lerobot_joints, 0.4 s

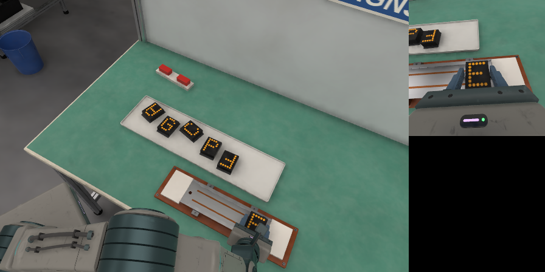R joints 43 45 5 111 91 43 31, 583 -216 48, 70 36 -62, 46 -89 0, 60. Torso joints 496. Base. Camera 293 -304 900, 34 43 -84, 82 -57 4
{"j1.pos": 42.8, "j2.pos": 44.8, "j3.pos": 4.9, "j4.pos": 111.2, "j5.pos": 91.3, "j6.pos": 43.1, "j7.pos": 31.3, "grip.pos": 54, "t1.pos": 496.3, "forward.pos": 0.0, "left.pos": 0.0, "turn_left.pos": 0.0}

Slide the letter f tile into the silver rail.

{"j1.pos": 40.9, "j2.pos": 38.7, "j3.pos": 6.1, "j4.pos": 115.8, "j5.pos": 98.9, "j6.pos": 38.8, "j7.pos": 32.2, "grip.pos": 61, "t1.pos": 496.3, "forward.pos": 0.0, "left.pos": 0.0, "turn_left.pos": 0.0}
